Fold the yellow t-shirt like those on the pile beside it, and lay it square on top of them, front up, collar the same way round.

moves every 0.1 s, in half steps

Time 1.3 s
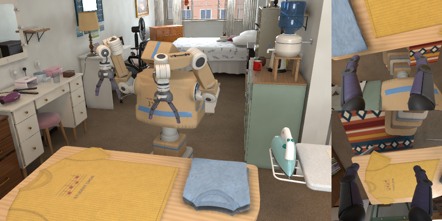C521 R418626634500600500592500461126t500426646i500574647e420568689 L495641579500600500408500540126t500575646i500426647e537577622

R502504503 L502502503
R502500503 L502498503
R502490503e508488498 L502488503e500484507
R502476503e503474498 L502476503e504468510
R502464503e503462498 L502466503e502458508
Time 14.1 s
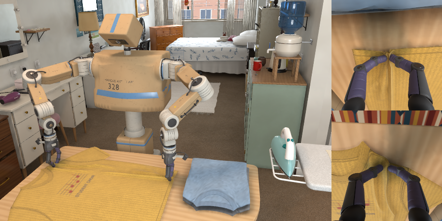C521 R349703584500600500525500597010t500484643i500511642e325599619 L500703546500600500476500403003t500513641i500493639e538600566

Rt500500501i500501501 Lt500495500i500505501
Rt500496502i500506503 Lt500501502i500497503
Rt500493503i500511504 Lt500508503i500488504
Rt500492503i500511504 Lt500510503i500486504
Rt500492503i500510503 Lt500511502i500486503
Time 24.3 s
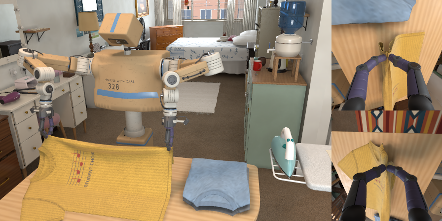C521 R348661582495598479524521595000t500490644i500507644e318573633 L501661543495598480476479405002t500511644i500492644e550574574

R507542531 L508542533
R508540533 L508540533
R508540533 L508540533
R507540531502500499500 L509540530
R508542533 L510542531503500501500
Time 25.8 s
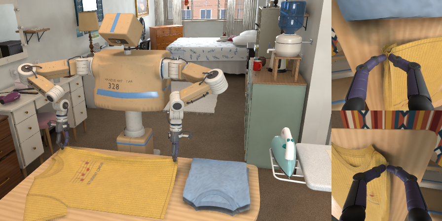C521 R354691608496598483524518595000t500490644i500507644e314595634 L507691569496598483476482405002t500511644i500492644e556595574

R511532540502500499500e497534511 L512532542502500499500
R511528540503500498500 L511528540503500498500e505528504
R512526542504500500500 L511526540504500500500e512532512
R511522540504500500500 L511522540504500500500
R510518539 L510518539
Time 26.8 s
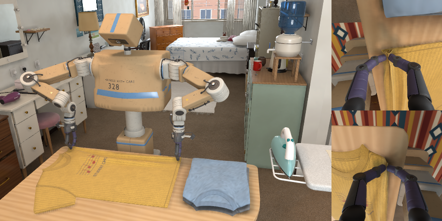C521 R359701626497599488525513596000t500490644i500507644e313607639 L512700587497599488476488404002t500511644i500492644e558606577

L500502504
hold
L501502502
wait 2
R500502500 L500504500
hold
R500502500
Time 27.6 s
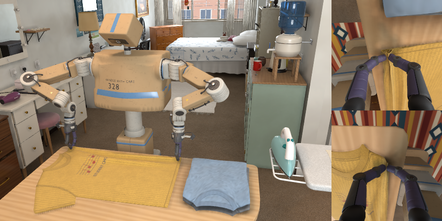C521 R359701626497599488525513596000t500490644i500507644e313607639 L512701587497599488476488404002t500511644i500492644e558606577

hold
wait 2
R499502503503500501500t500518491i500474485 L501502502502500499500t500480490i500526485
R500504504t500516493i500477488 Lt500482491i500524487
R500504504502500499500t500511495i500484492 L502502503t500487495i500517492
R501502506502500499500t500500499i500499499 L501502506503500501500t500499499i500502499
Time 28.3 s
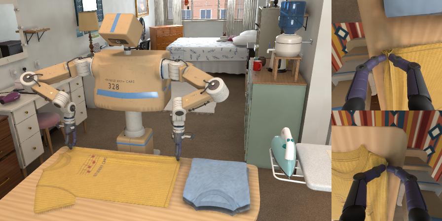C521 R359701626497599489525511596000t500490644i500507644e313607638 L512701588497599489476489404003t500511645i500492644e558606577

R502502508503500498500t500492501i500510502 L502502508504500500500t500507501i500491502
R502502508504498500500t500491502i500513503 L501502506503500498500t500508501i500489502
R501500506504500500500t500488502i500515503 L501500506503500498500t500510501i500486502
R502498508503500498500t500493501i500509501 L502498508504500500500i500491501
R502496508503500498500t500495500i500506500 L502496508504500500500t500505500i500494500
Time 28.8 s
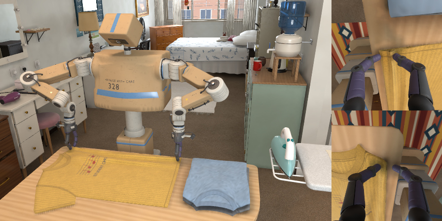C521 R359700628498600493524507597027t500477646i500521647e313606638 L512700589498600493476493403028t500523646i500478647e558605577

R502494508504500500500t500496500i500505500 L502494508504500500500t500505500i500495500
R501488506504500500500t500495500i500505500 L501488506504500500500i500496500
R501480502504500500500t500495500i500506500 L500480504503500498500t500505500i500494500
R499472498504500500500t500495500i500505500 L502472499503500498500t500504500
R499466494504500500500t500495500i500505500 L499466494506500499500t500505500i500495500
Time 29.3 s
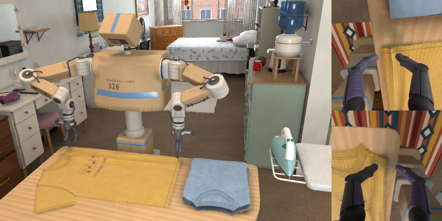C521 R360695628499600497524503597040t500471646i500528647e313602637 L512695590499600497476497403040t500529646i500472647e557601576

R496464486506500499500t500495500i500505500 L495464484t500505500i500495500
R494466475t500497500 L493466474503502498500
R490474464502500499500 L491474466
R489480460 L489480460502500499500
R494490475 L493490474
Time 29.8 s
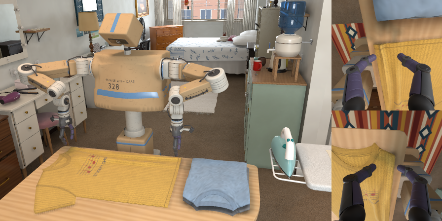C521 R357686620500600500525500597049t500467646i500533647e313595636 L510686581500600500475500403050t500534646i500467646e557593575

L498498492
hold
R499502503
hold
R500502500 L500502500
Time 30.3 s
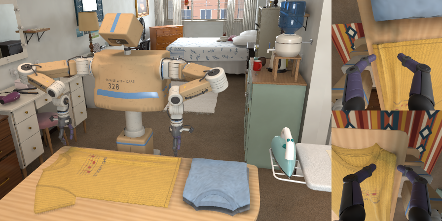C521 R357686619500600500525500597049t500467646i500533647e313594636 L510686581500600500475500403050t500534646i500467646e556593575

R500502493 L499502494
R498502485 L497502488
R494500475 L495500477
R492500467 L493500469
R490500457 L490500461e489490493
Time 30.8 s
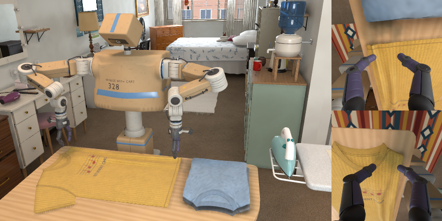C521 R356686613500600500525500597049t500467646i500533647e314594635 L509686574500600500475500403050t500534646i500467646e555592574

R489500448500498500500 L489500455498498501500e488484491
R488500442 L488500449e485490491
R486502438 L487502445e481494488
R487502437 L487502445500498500500
R487500437 L486500443
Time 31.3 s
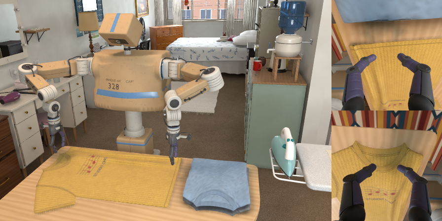C521 R353686597500600501524499597049t500467646i500533647e317593628 L506686561500600500477500403050t500534646i500467646e551591571

R487500437498498501500 L486500443
R487502437 L487502445
R487506437 L487506445
R487508433498498501500e533496459 L487512440500498500500
R487514433 L487518440
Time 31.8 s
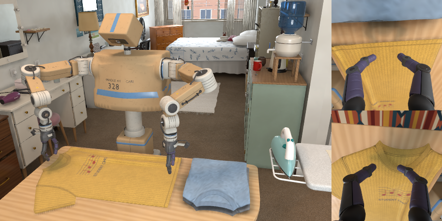C521 R349687579500600501522499598049t500467646i500533647e325592619 L502687544500600501477501403050t500534646i500467646e542591567

R487518433 L488522442497498499500
R489524441 L488524449
R491528447498498501500 L490528457498498501500
R490534461 L492536467
R492540472 L494542475
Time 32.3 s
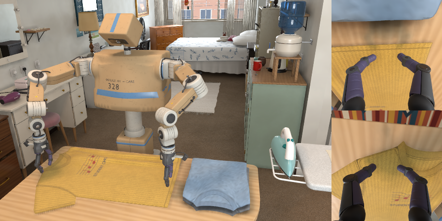C521 R346695562500600501521499598049t500467646i500533647e336598609 L499695530500600501479501402050t500534646i500467646e531597564

R495542484 L497540488
R499538494 L498534497
R500530500 L500528500
R501520502 L502520503
R500512504
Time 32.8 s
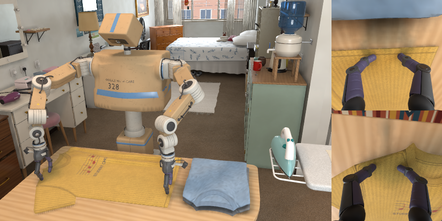C521 R345702560500600500521500598049t500467646i500533646e341604607 L498702528500600500479500402050t500534646i500467646e527602563

L499504503
hold
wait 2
R501506502 L499506503
R501508502t500501500i500500501 Lt500499500i500501500
R500508504t500505499i500493499 L500506504t500494499i500508499
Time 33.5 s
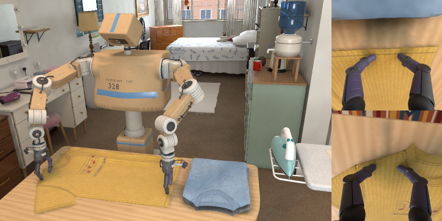C521 R345702560500600500521500598049t500467646i500533646e341604606 L498703528500600500479500402050t500533646i500467646e527603563

R501508506t500510498i500485497 L501506506t500488498i500517497
R502508508t500517495i500475493 L502506508t500480495i500528492
Rt500522493i500469489 L501506509t500479493i500530489
R501504509t500516496i500480494 L501504509t500486496i500518494
R501502509t500507500i500492499 L501500506t500495500i500505500
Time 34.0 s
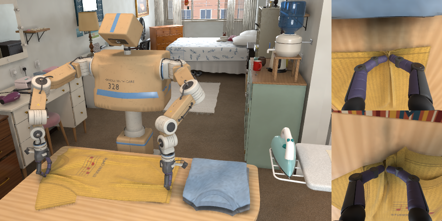C521 R346703561500600500521500598002t500487641i500506639e340605607 L498703529500600500479500402002t500513641i500494639e528603563

R501500509t500499502i500502503 L501500506t500501502i500497503
Rt500493503i500511505 L502502508t500507503i500489505
R501504506t500489504i500517506 L502502508t500511504i500483506
R502504508t500491504 Li500486505
R501504509t500491504i500512504 L501504506t500508503i500491503
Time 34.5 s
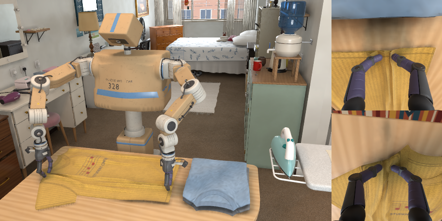C521 R346703562500600500521501598019t500481644i500517645e339604608 L499703530500600500479500402021t500519645i500482645e529602564

Rt500496502i500505502 L501506506t500504502i500497502
R500508507t500501500i500496500 L501506506t500499500i500503500
R501508509t500506498i500490497 L502506508t500494498i500510497
R501508509t500511496i500483494 Lt500487496i500517494
R501508509t500516494i500478490 L502506508t500483494i500522490
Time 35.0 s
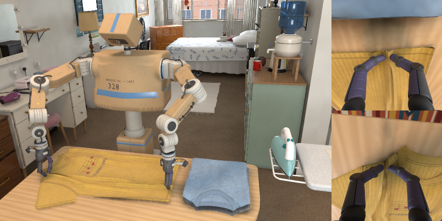C521 R346703563500600500521501598004t500487643i500508642e338604609 L499703531500600500479500402004t500513643i500492642e530602564

R501506509t500514494i500480491 L502504508t500485494i500520490
R502504511t500512496i500485493 L502502508t500489496i500515493
Rt500511496i500485494 L502502508t500490497i500514495
R502504508t500514495i500482491 L501504506t500488496i500516493
R502504508t500515493i500479489 L501504506t500486494i500520490
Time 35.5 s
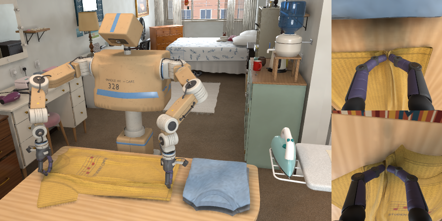C521 R346703564500600499521501598001t500489643i500507643e337604609 L499703532500600500479500402001t500511644i500493643e531602564

R501506509t500519491i500475486 L501504509t500484493i500521489
R501506509i500474485
R502506511t500521489i500472483 L502504508t500481491i500526485
R502506511t500522488i500471481 L502506508t500478488i500530481
R501506509502500499500t500523488i500470481 L502506508
